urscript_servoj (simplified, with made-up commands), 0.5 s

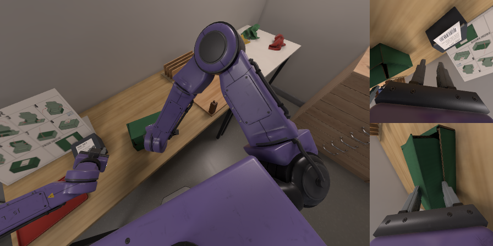R joints 120 0 40 118 -112 -65 64, 472 -34 103, 66 -1 -75, -75 0 -66, 53. L joints 99 66 52 141 -143 -81 83, 463 209 148, 77 2 -64, 40 77 50, 30. Torso joints 773. Base. Camera 112 -31 695, 48 -24 -84, -45 -89 0
right: servoj([2.0907, 0.0034, 0.6913, 2.0680, -1.9556, -1.1379, 1.1236])
right: rq_move(112)
left: servoj([1.7343, 1.1454, 0.9058, 2.4583, -2.4876, -1.4152, 1.4520])
left: rq_move(173)
set_torso([0.773])
set_base([0.000, 0.000, 0.0000])

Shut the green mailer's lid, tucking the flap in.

right: servoj([2.0771, 0.1180, 0.7451, 1.9467, -1.4754, -0.8914, 0.4825])
right: rq_move(88)
left: servoj([1.7295, 1.1578, 0.8795, 2.4542, -2.5071, -1.4558, 1.2991])
set_base([0.000, 0.000, 0.0002])
